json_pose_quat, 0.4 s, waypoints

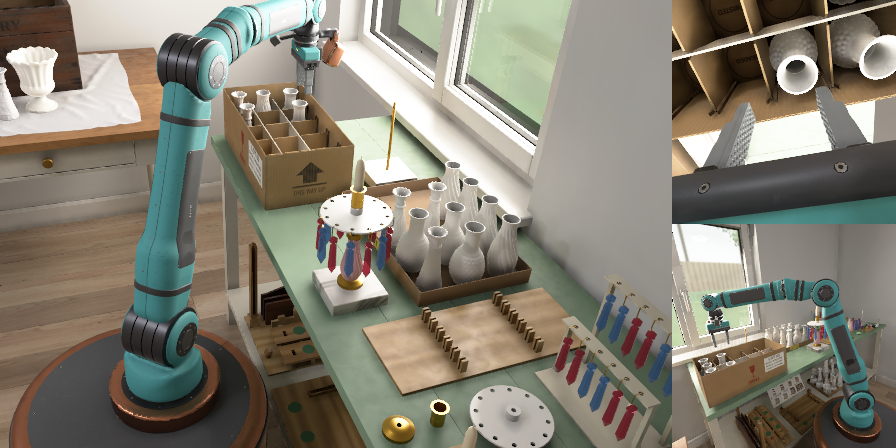R 666 426 211, 0 0 -100, 18 98 0, 58. Base. Camera -269 -1170 962, 47 69 -55, 85 -53 6
{"arm": {"position": [0.666, 0.426, 0.211], "rotation": [0.000, 0.092, 0.996, -0.001], "gripper": 0.058}, "base": [0.000, 0.000, 0.000]}

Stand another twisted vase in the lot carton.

{"arm": {"position": [0.703, 0.265, 0.239], "rotation": [-0.001, 0.092, 0.996, -0.001]}}
